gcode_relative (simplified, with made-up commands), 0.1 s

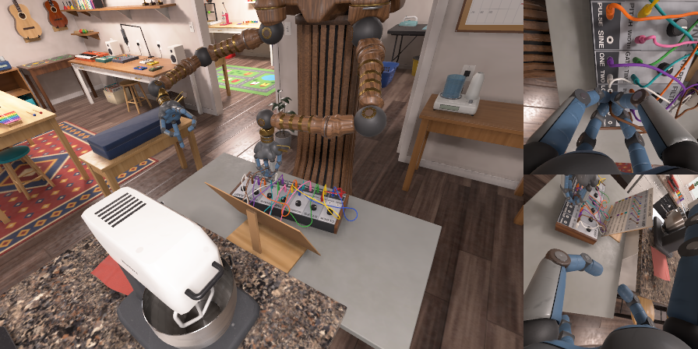R 674 -369 309, 23 78 -58, 96 -28 0, 44, tips 0 -32 162, 146 0 157, 0 32 163, -146 0 158. L 517 -7 103, 2 -1 -100, 59 80 0, 5, tips 0 11 178, 13 0 178, 0 -13 179, -12 0 179. Base. Camera 1362 641 879, -62 -51 -59, -58 81 -9

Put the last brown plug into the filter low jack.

T2 G91 G1 X0.0 Y-0.9 Z-1.3 A0.0 B0.0 C0.0 S0.0
